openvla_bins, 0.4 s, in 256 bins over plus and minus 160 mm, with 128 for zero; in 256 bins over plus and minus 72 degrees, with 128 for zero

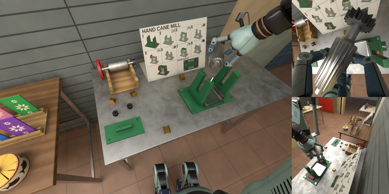R 290 -166 514, -34 23 91, 82 54 18, 36, tips 0 -35 146, 10 20 141, -12 18 142. Base. Camera 593, 0 -57 -82

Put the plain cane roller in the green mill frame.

145 129 125 128 144 153 39 128 128 128 128 128 128 128 128 128 128 128 128
